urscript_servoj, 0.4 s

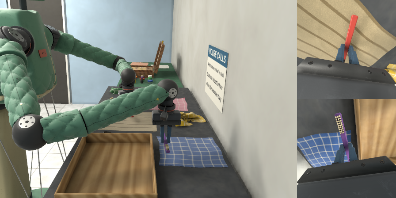R joints 43 52 -37 95 63 -103 -67, 793 -465 956, 0 0 -100, -100 -7 0, 14. L joints 63 36 -82 119 67 -93 12, 603 41 901, 0 0 -100, 93 36 0, 14. Torso joints 753. Base. Camera 720 -1458 1431, 0 96 -29, 100 0 2
servoj([0.7588, 0.9104, -0.6537, 1.6627, 1.1061, -1.8023, -1.1653]) # right
rq_move(223) # right
servoj([1.1001, 0.6309, -1.4285, 2.0841, 1.1628, -1.6221, 0.2064]) # left
rq_move(223) # left
set_torso([0.753])
set_base([0.000, 0.000, 0.0000])

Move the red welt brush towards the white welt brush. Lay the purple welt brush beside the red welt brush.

servoj([0.7517, 0.8886, -0.6639, 1.7230, 1.1016, -1.8223, -1.0771]) # right
rq_move(255) # right
servoj([1.1233, 0.5854, -1.4515, 2.0425, 1.1712, -1.6105, 0.0178]) # left
rq_move(255) # left
set_base([0.000, 0.000, 0.0001])
